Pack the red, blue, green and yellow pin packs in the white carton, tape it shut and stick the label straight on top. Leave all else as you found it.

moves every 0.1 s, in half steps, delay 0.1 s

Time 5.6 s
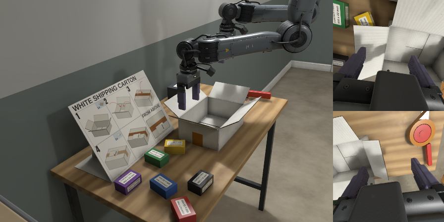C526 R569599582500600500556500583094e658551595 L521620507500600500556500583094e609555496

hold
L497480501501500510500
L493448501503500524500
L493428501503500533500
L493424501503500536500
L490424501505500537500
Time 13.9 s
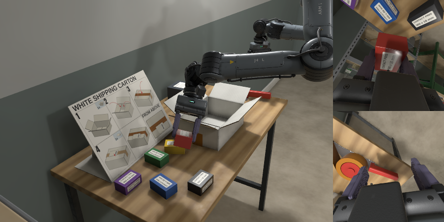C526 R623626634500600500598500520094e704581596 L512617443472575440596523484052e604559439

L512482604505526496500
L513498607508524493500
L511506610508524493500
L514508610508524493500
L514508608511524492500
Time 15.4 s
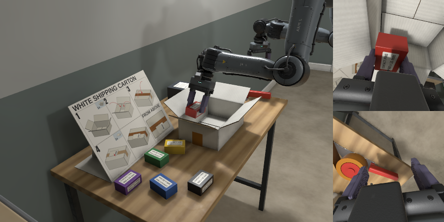C526 R623626634500600500598500520094e704581596 L528636520473592473581507441052e600577470

L519600503499494488500
L509582500
L503562499501500498510
L499534497501500498509
L500512500
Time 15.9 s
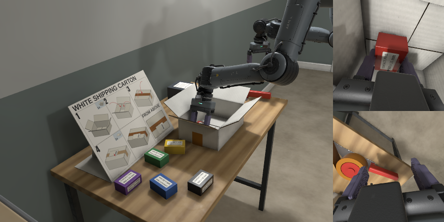C526 R623626634500600500598500520094e704581596 L531658520481594471583500445057e590575471

L500508500
hold
hold
hold
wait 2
L501454503
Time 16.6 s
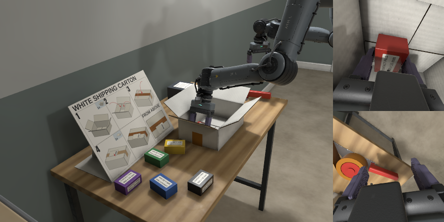C526 R623626634500600500598500520094e704581596 L531659520481594471583499445061e590575471

L507414508503500499505
L535432532510500494500
L568472559517500489500
L582492576522500485500
L583498579522500485500
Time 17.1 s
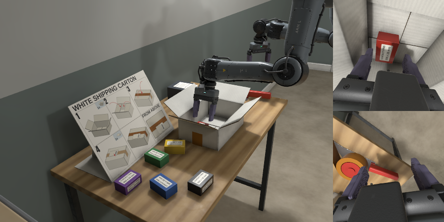C526 R623626634500600500598500520094e704581596 L538646527485597479583500444066e605580478

L582498580522498485500
L581498578522500485500
L565498565517500489500
L547500552508500493500
L535500549504500497500
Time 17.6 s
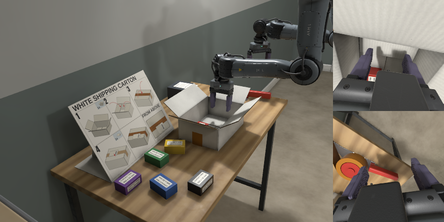C526 R623626634500600500598500520094e704581596 L560645548499600498583500445066e622583491

L534500555
L544500562
L548500571
L549500574
L548502571
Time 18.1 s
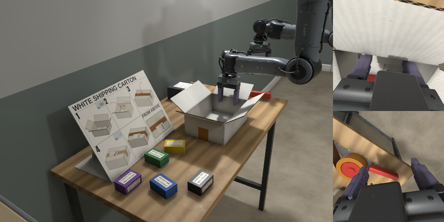C526 R623626634500600500598500520094e704581596 L571645564500600499583500445066e620583494

L536500556
L524498536
L505490507
L492488485
L489490483
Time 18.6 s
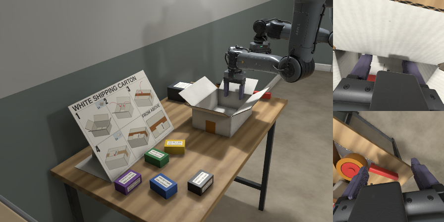C526 R623626634500600500598500520094e704581596 L578644575500600500583500445066e618583498

hold
hold
hold
L490464485505500503510
L480428466512502507500
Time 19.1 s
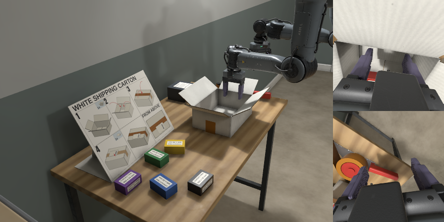C526 R623626634500600500598500520094e704581596 L577643574500600500583500445066e618583498

L465434443518504512500
L448456424519508515500
L436470413507516517500
L430478415490524518500
L425484416483526518500
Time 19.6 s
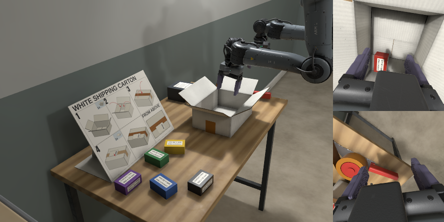C526 R623626634500600500598500520094e704581596 L564629555488599512576517438076e632581491

L420484416482526517500
L421484414482526517500
L423486415483524518500
L423486415483524518500
L420484416484526517500
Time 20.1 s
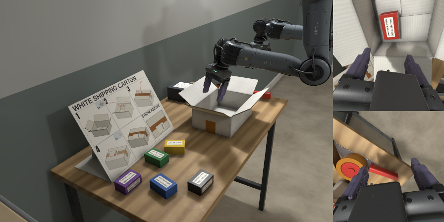C526 R623626634500600500598500520094e704581596 L545625534475597502558517420076e625582484

L421484419484526517500
L424484418484524517500
L425486416483524516500e413440367
L427490420483526516500e409412353
L434508428487528511500e423400370
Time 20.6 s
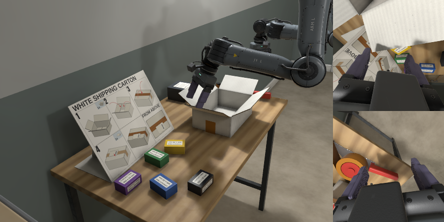C526 R623626634500600500598500520094e704581596 L524621511459591495534510407076e607574460

L447530437490530506500e442410405
L465554451493532496500
L477576463496532486500
L485590469496532482500
L487590473496532482500
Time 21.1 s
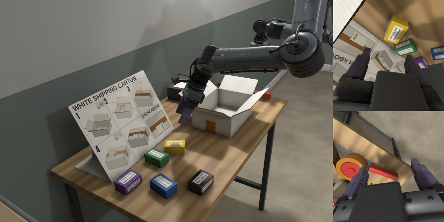C526 R623626634500600500598500520094e704581596 L511632496458591499506501400076e592554438

L494558481497522489500
hold
L503502499
hold
L499504502
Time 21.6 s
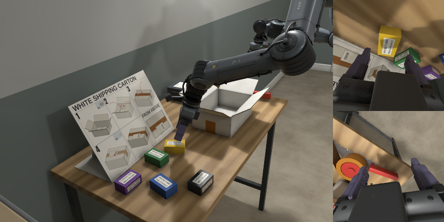C526 R623626634500600500598500520094e704581596 L509644492466594503490499400076e587554440

L490534501
L481566501501498498500e494530536
L478572502e492534544
L478562502500500500466
L484538500
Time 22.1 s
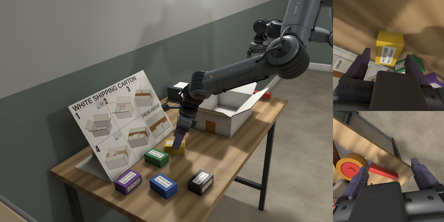C526 R623626634500600500598500520094e704581596 L506656492467594503491500400076e585559446

L493514501
hold
hold
hold
hold
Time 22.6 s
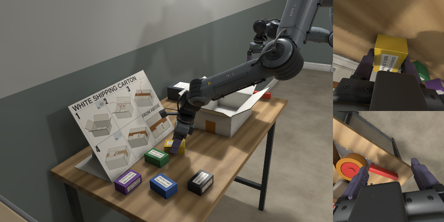C526 R623626634500600500598500520094e704581596 L504661492466594503491499400056e584561450

hold
hold
L507456508497492514500
L515410519493482526500
L522390528494474524500e534482462
L520392534498470517500e530498482
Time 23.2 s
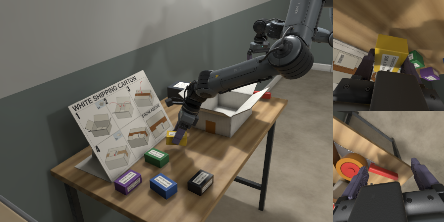C526 R623626634500600500598500520094e704581596 L506648495456590496500495400056e587558444

L519394537499468515500e524508497
L519396537499466515500e517514507
L525402538499466515500e503512511
L532414542499466515500e491510513
L549444552505468507500e500520525
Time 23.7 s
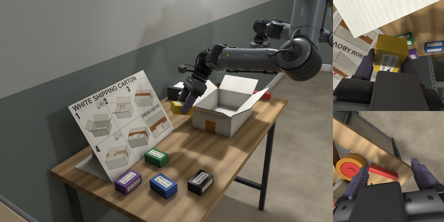C526 R623626634500600500598500520094e704581596 L513621505447582480531497405056e593559443

L570476560513470498500e515532535
L583506565517472493500
L587526565518474492500
L588534564519476490500
L588538561517476489500
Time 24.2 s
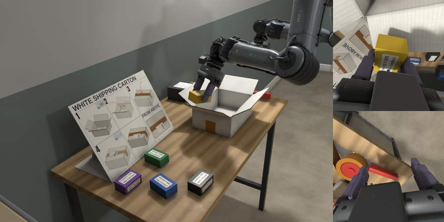C526 R623626634500600500598500520094e704581596 L534620521456587477556507417056e595566451

L586546556515474490500
L582558546511470488500
L577572535507468488500
L569584524502470488500
L550594513498476487500
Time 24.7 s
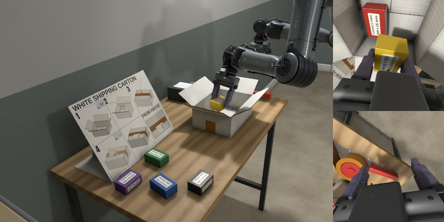C526 R623626634500600500598500520094e704581596 L556636533472593476577507437056e599573460

L530598507495484488500
L514582503
L505562498499500497510
L499534497498500499505
L500512500
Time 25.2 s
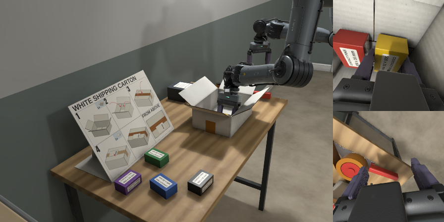C526 R623626634500600500598500520094e704581596 L562659534481594471583500444056e601577469

hold
hold
hold
hold
hold
L486458509504496500515
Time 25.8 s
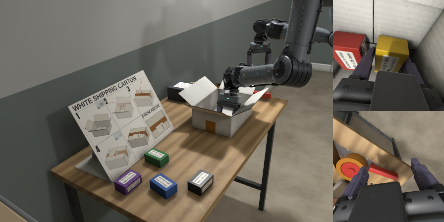C526 R623626634500600500598500520094e704581596 L562659535481594471583500445061e601577470

L472418519509492500500
L452412531512486502500
L434424542515480501500
L427428547517478502500
L427430542517476502500
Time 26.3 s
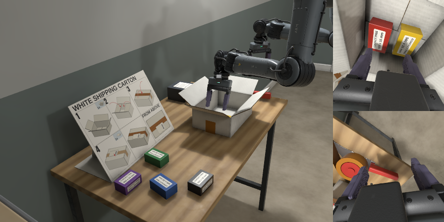C526 R623626634500600500598500520094e704581596 L550640542483596479589506456075e605579474

L428434511515474501500
L430442478513474500500
L446460437507474499500
L459478407501476498500e513500484
L467486396496478498500
